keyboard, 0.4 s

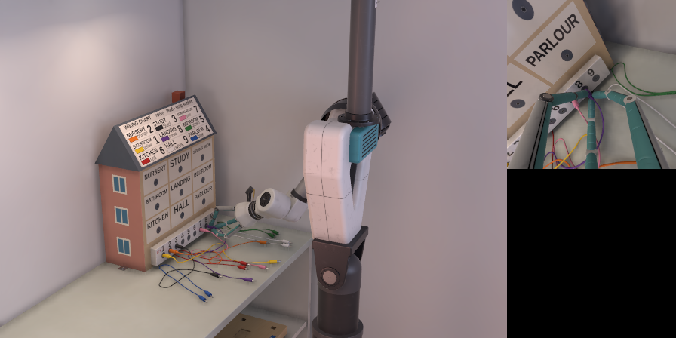R -134 976 2218, -66 51 55, 61 79 0, 8, tips 0 -14 200, 7 5 200, -8 5 200. Base. Camera 1011, 0 33 94, 100 1 0

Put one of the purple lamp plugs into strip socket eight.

> a1 w1 z4 thumb 0 15 -6 index -17 -10 -9 middle 19 -11 -9
